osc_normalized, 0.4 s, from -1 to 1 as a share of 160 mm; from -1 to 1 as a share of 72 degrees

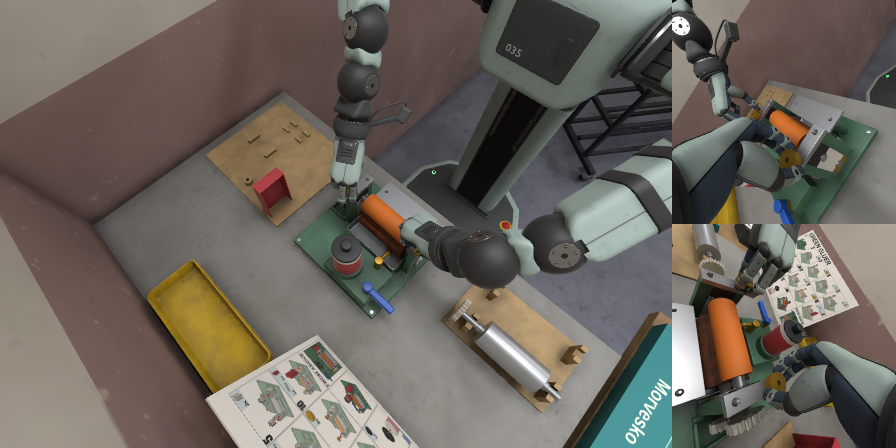R 541 -81 149, 0 -1 -100, 85 52 0, 20, tips 14 23 104, 20 55 105, 4 55 105, -8 34 49. L 537 89 146, 0 0 -100, 18 98 0, 19, tips 13 -23 104, 20 -53 105, 4 -56 105, -8 -34 49. Base. Camera 779 164 715, -26 -34 -90, -72 69 -5

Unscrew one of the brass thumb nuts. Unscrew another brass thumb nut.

[-0.003, 0.001, -0.003, -0.002, -0.001, 0.666, 0.88, 0.000, 0.006, -0.004, 0.000, 0.000, 0.000, 0.000, 0.000, 0.000, 0.000, 0.003, -0.009, 0.004, -0.002, -0.003, -0.002, 0.005, 0.668, 0.89, 0.000, 0.000, 0.000, 0.000, 0.000, 0.000, 0.000, 0.000, 0.000, 0.000, -0.006, -0.004, 0.000, 0.000, 0.000]
